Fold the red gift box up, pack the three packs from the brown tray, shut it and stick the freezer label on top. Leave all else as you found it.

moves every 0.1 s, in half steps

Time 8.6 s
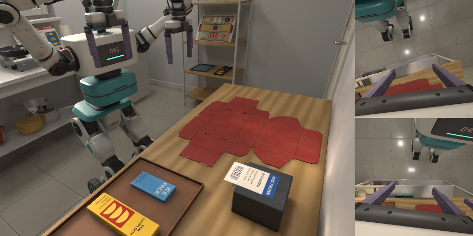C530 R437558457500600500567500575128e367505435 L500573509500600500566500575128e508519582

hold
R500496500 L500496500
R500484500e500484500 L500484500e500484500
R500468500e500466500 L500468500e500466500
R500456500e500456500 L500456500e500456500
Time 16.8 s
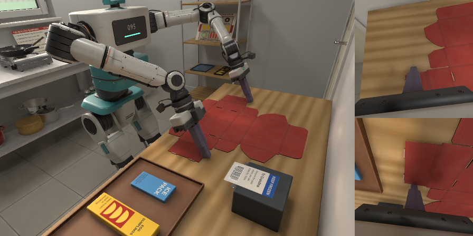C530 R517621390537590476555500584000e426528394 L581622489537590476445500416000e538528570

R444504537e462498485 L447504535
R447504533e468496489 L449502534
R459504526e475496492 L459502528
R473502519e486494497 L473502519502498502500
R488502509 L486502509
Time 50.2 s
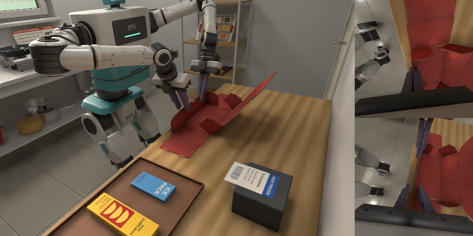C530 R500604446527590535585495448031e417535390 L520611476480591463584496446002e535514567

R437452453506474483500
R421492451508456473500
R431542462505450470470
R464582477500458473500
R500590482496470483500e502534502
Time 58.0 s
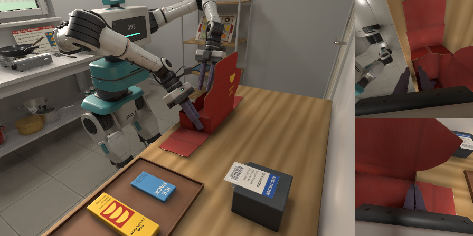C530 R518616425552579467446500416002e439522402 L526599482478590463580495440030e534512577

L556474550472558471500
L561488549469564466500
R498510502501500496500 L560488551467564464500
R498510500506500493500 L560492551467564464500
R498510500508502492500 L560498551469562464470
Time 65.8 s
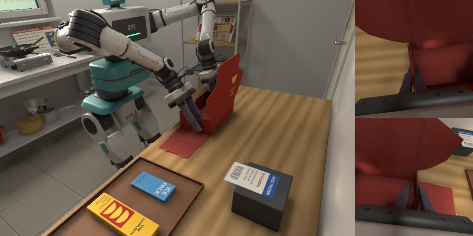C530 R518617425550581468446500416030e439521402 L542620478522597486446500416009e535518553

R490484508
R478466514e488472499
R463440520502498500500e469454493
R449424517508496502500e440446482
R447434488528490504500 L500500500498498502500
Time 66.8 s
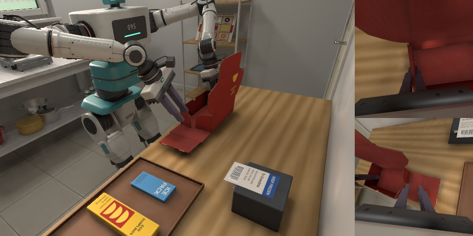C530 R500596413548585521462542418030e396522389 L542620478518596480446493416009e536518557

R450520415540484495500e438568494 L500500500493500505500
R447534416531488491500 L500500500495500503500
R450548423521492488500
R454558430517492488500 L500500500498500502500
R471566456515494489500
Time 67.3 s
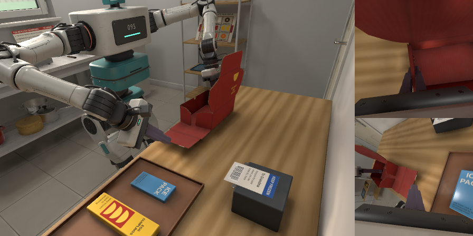C530 R486608391552572546474565428000e385537388 L542620478516596477446489416009e536519560

R497574495510496492500
R517562526505498495500
R528536541
R530494548 L500500500500500500500
R530452548498500502500e500468498 L500500500502500498500
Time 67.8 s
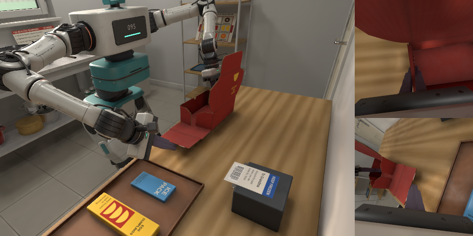C530 R492616400553568550477568431000e389542388 L542620478516596477446489416009e536519560

R529428546495502503511e498458498 L498500500505500497500
R529428546493502505500 L498498500505500495500
R532440548495502505540 L498498498507500495500
R537452556495500503540 L498500498510500494500
R538470560498500502540 L498500498508500494500
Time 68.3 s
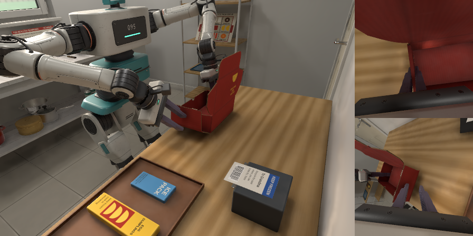C530 R501600413552573545474563427047e392533387 L542620478520596483446496416009e535518556

R534486557500500500540 L502502502509498496500
R528504547502498500528 L502500498505498497500
R525510536502498498500
R520514531
R518516531
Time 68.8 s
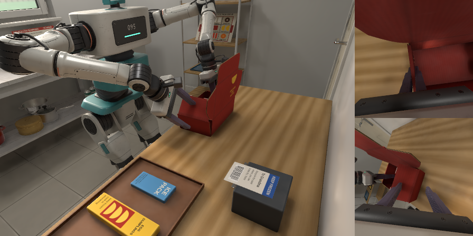C530 R507601424552572546474564428083e400532387 L542620478522596486446500416009e535518552

R518514531500500500489
R520512531
R518510529496500501479
R517512526490502506500e539476507
R515512524485504511477e552450514
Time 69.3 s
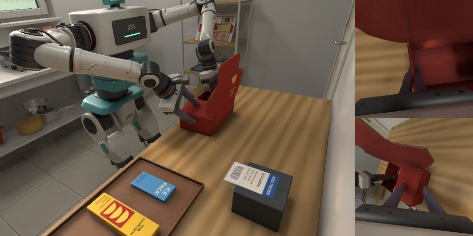C530 R512604432551575542472561426059e407530388 L542620478522597486446500416009e535518552

R509516514476508517500e561432522
R506514508469510520500e565432529
R503516505466510521500e568446534
R502520502464510523500e570468534
R502522500466512523500e570482534
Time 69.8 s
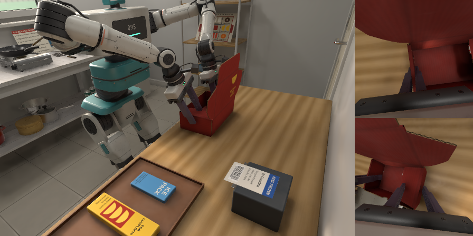C530 R513609434537592513456530415059e424515396 L542620478522597486446500416009e535518552

R502520498466512521493e573482541
R500520498466510521500e576476552
R495518493471510518471
R489514485478506514500
R489514483488504508500
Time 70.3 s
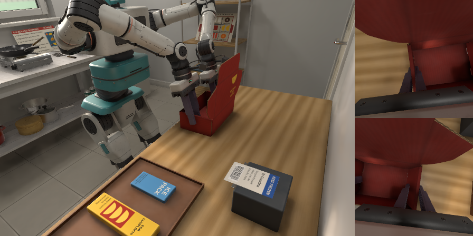C530 R512613432522597487446501416031e441510407 L542620478522597486446500416009e535518552

R495522495497502503497e506526493
R497530497e501538486
R498530498
R499522496500498498490
R494512490
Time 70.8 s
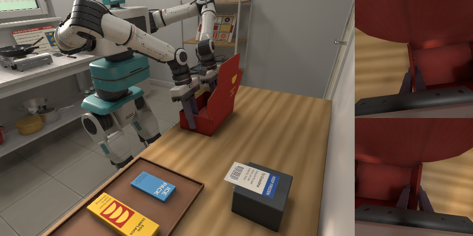C530 R512617431523596486446501416025e442516406 L542620478522597486446500416009e535518552

R492512490500500502490
R492512490497500503490
R494512492497500503490
R494510492497500503490
R494508492495500503491
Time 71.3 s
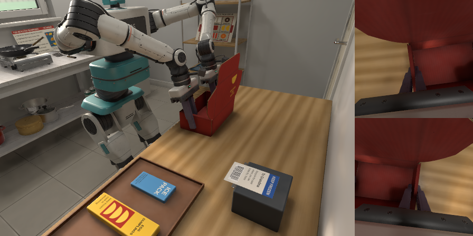C530 R511617430523597487446502416015e440516404 L542620478522597486446500416009e535518552

R495508495495500503492
R497508497497500503493
R498508500500500502495
hold
hold
R498510500500500502508
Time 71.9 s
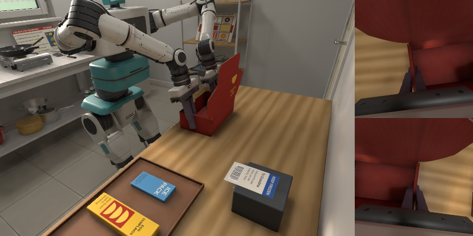C530 R511617430522596486446500416009e440516405 L542620478522597486446500416009e535518552

R498514500
R498522500
R498528500
R498528500
R498522500502500500500
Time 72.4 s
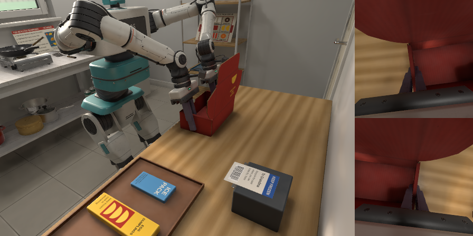C530 R511620430522596485446500416010e441517405 L542620478522597486446500416009e535518552

R498514500
R498508500
R498506500
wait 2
R498506500500500500515 L500500500500500500515
hold
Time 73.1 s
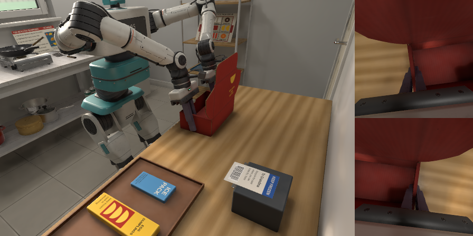C530 R511620430522596486446500416009e441517405 L542620478522597486446500416009e535518552

hold
hold
L500500500
hold
R500488502 L500490500
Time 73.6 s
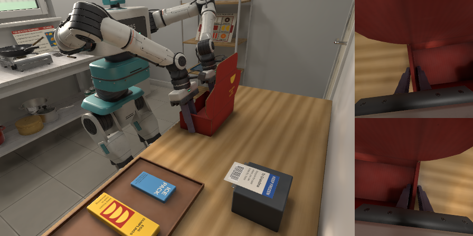C530 R511621430522596486446500416024e441517405 L542620478522597486446500416024e535518552

R500470502 L500472500
R500442500 L500444500
R500414500 L500416500e489454520
R502410500 L500412500e487452520
R500432500 L500432500
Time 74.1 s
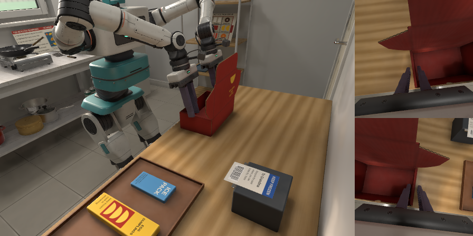C530 R511602430523596486446500416024e436509404 L542602478522596486446500416024e533509557

R500464502502500502476 L498466500500500500476
R503490505 L497492495
R505502503 L497504493
hold
R500504500 L500504500
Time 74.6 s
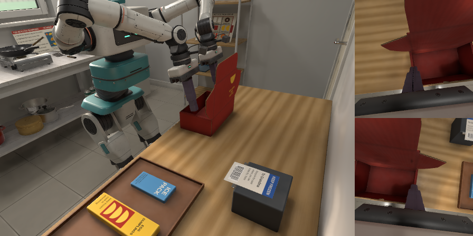C530 R511599430522597486446500416000e436507405 L541599477522596486446500416000e532507557

R500508502 L500506500
R500514500 L500514500
R500520500 L500520500
R500524500 L500524500
R500524500 L500524500
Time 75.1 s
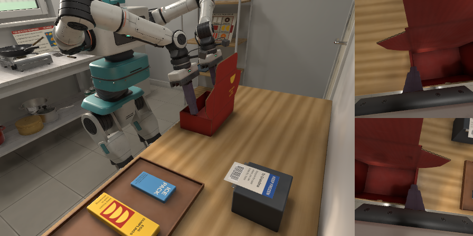C530 R511603431522597486446500416000e437509405 L541603477522596485446500416000e533509556

R500526500 L500524502
R498530498 L502530502
R498530498 L502530502503500503500
R498530498 L502530502
R498510498e501496504 L502510502
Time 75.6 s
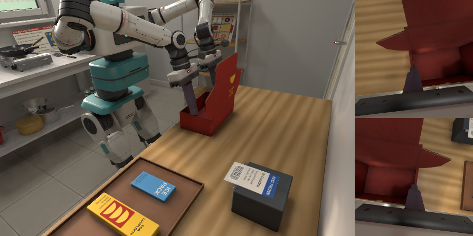C530 R511603431523596486446500416000e437510405 L541603477523596485446500416000e533510555

R498476498 L502474502
R500458500 L500456502
R500464502 L498464500
hold
R500502498
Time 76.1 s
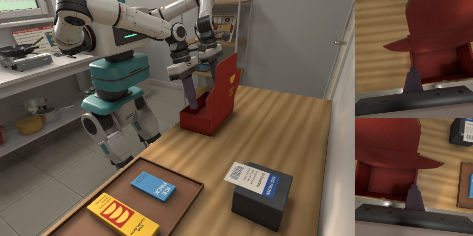C530 R511597431522597486446500416000e435506405 L541598477522597486446500416000e532507557

hold
hold
hold
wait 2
R486500480500500500540 L503488505502508500540
R473500457500500500540 L508474510504520499540
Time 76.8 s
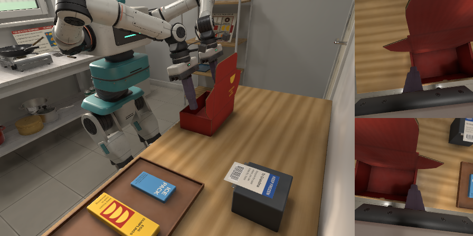C530 R510598429522597486446500416000e434506404 L541597478521597486444501417000e532507558

R454498424500500500540 L512456517507534497540e496482526
R439498400502500502540 L515444524511546496540
R431498388502502502540 L517436526513550497527
R432500386502500502540 L517436526515552497500
R432500386502500502523e405540468 L518442520515552499500
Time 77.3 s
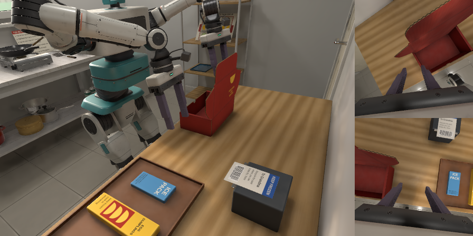C530 R495597403521597487446501416088e411511393 L545581484519597487416509447050e531503566

R430498384 L520450513515552499500
R430500384499502504500 L520460503516552502500
R432498384 L520468492518550502500
R432502386501500504500e442536495 L522480483519550504500
R434506386 L522488476519550504500
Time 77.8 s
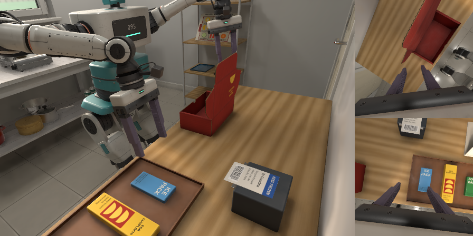C530 R476597371519598489446500416092e389521389 L551571483512599495401512494050e531503561

R439516388 L523490472519550504500
R447526389 L523492472519550506500
R453538393 L525492473519550506500
R459542400 L523492472518548504500
R470534423 L517494479514536501500
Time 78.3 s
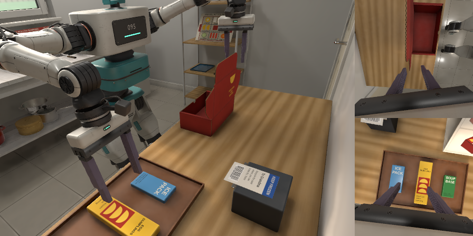C530 R461605342518598489446501416092e386527388 L557568476506599508409502541050e528507541

R482522451 L511494486510524500500
R493510476 L507498495506512501500
L502500498
hold
hold
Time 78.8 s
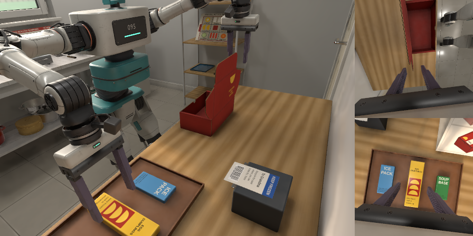C530 R459608335518598489446500416092e388529388 L559568474506599512414499551050e526508535

hold
R505514497 L502512502
R507530495e517504498 L503528505
R507546495e521508497 L505552505
R507552495500502500500 L505564507
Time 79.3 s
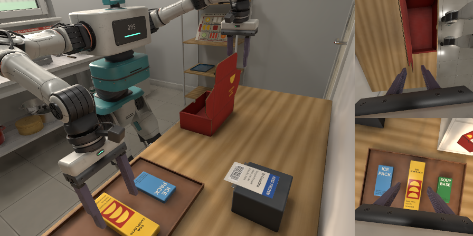C530 R460613334518598489446500416092e391530388 L559574475507599512414499550050e527510537

R504544499 L505554507
R502526500 L503538505
R500512500 L500518502
hold
hold
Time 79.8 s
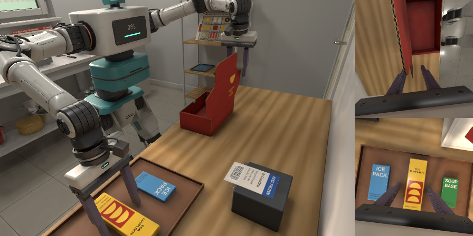C530 R461620334517598489445500416092e393532387 L560583476507599512414499550050e530514538

R500500500500500500460 L502500500500502500460
R500500500500500500460 L502500500500500500460
R500500500500500500460 L500500500500500500460
hold
R498500500500500500480 L500500500500500500462
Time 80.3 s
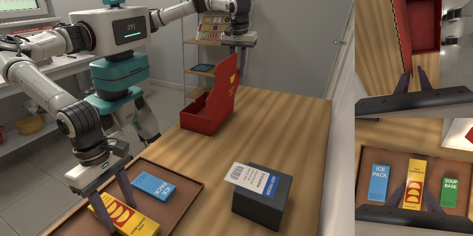C530 R461620334518598489445500416058e393532387 L560583476507599512414499551016e530514538

hold
hold
R500500500500500500491
hold
hold
R500480500
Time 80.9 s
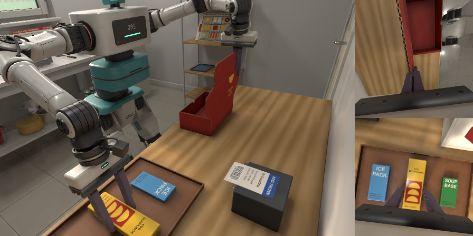C530 R460620334517598489445500416057e393532387 L560583476507599512414499551002e530514538

R502456502500498500500
R509424516500488500500
R516408537498476500500
R531426573494450499500
R545458607492424498500e474484504
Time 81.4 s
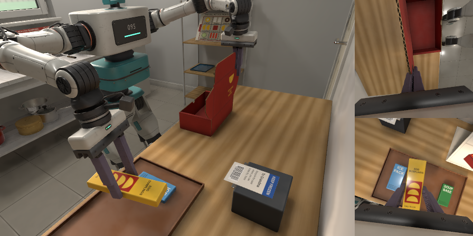C530 R465602346521597490471497404057e387527388 L560583476507599512414499551002e530514538

R552478623492414498500
R554484625492412498500
R554486625492412498500
R555484627492412498500
R557484630492412498500e539482499
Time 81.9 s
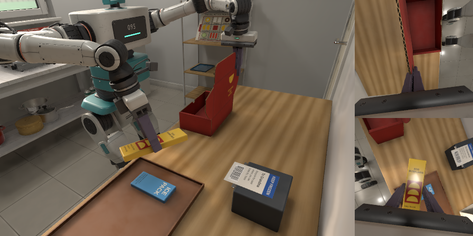C530 R480597380526597502551488415057e387525388 L560583476507599512414499551002e530514538

R559486628492418498500e553478500
R561488627494436499500e565476503
R566490626498454500500
R573490621498474500500
R578492618500490498500
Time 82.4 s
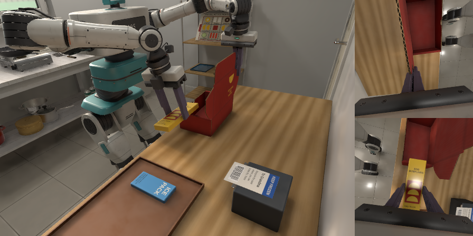C530 R498594414524597508583485447057e407519390 L560583476507599512414499551002e530514538

R578494616e600478529
R577494614e604476540
R579494614e604480548
R577498614
R571516602500500500500
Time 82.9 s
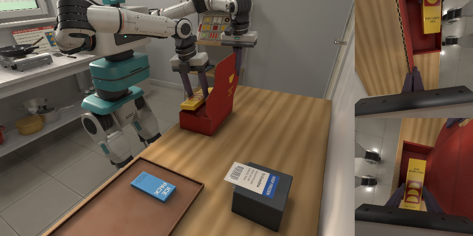C530 R519594445523597509583485447057e435514402 L560583476507599512414499551002e530514538

R559540583502500500500
R538570550504500501500
R517590516503500503500
R506592499
R503578495502500500500e515538506
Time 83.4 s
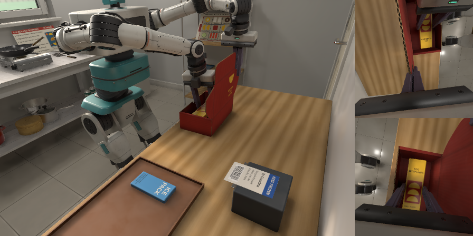C530 R526614454521597511584488446057e450524410 L560583476507599512414499551002e530514538

R501552496
R500528498
R498512498
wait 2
R500500500500500500512
hold
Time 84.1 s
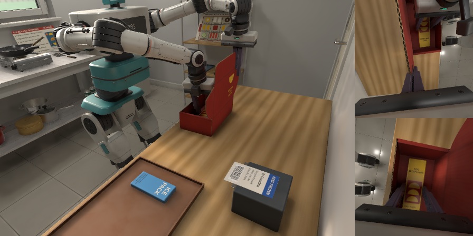C530 R526620454521597512584488446057e451528411 L560583476507599512414499551002e530514538

hold
hold
hold
hold
R498488500
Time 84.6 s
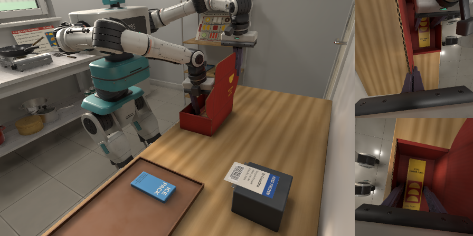C530 R526620454521597512584488446069e451528411 L560583476507599512414499551002e530514538

R497470497
R493440496
R487410495
R473404475500500502523
R451426437
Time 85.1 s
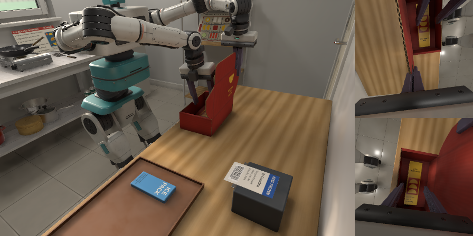C530 R523602451521597511584488446069e445519407 L560583476507599512414499551002e530514538

R430456402
R418480381e389494438
R414492374e383504445 Le498494500
R412496371e383512455
R415500368502512502500e387518466
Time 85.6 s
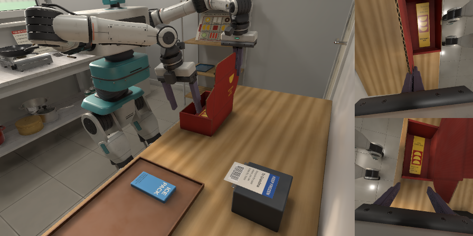C530 R502595421521597512584488446092e416518392 L560583476507599512414499551002e529513538

R420508367502532502500e397522476
R432514374503552503500e413518486
R447520389505568503500e438514494
R463524403505580503500e460514497
R471524413505584503500e476508499
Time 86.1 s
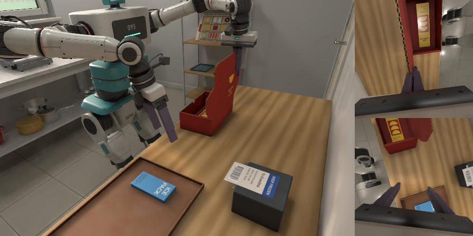C530 R485599389524597505546493412092e395523388 L560583476507599512414500551002e529513538

R474524418505584503500
R473524420504584501500
R473526420504584501500
R475526420506584501500
R481520432506572501500
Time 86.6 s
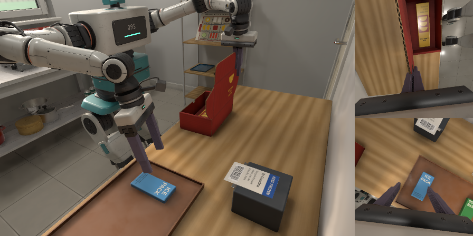C530 R478606367521598492469499405092e392525388 L560583476507599512414499551002e529513538

R484514451503552503500e512496501
R490508471500530502500
R497502487498512500500
hold
hold
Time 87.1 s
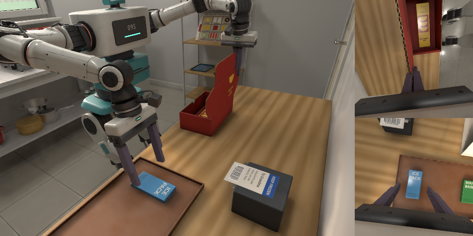C530 R476608360517598488445500417092e394525388 L560583476507599512414499551002e529513538

hold
hold
R502514498
R505530497
R505546497
R505552497
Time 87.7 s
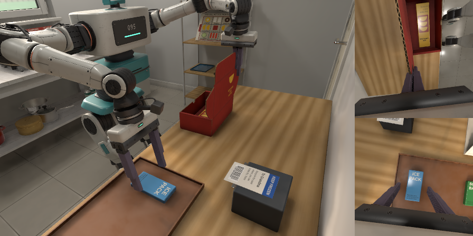C530 R477614359517598488445500416092e396527388 L560583476507599512414499551002e529513538

R500542498
R500526500
R500512500
hold
hold
R500500500500500500460
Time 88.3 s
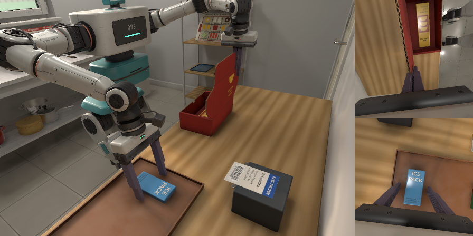C530 R477620359517598488445500416092e397529388 L560583476507599512414499551002e529513538

R502500500500500500460
R502500500500500500460
R500500500500500500471
hold
hold
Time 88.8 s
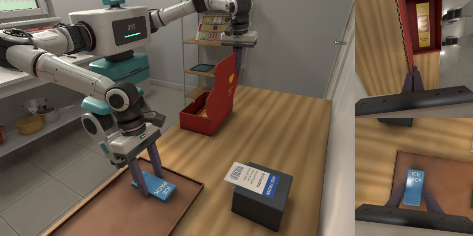C530 R477620359517598488445500416057e397529388 L560583476507599512414499551002e529513538

R500500500502500500492
hold
R500500502500500500500
hold
R500500500
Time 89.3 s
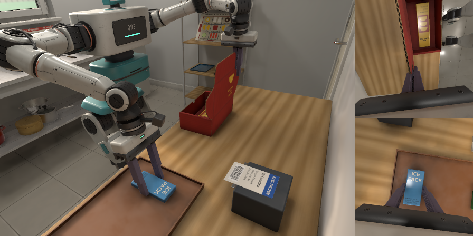C530 R477620359517598488445500416057e397529388 L560583476507599512414499551002e529513538

hold
hold
R500482500
R500458502500498500500
R502426509500490500500
R505408522498476500500e483468504
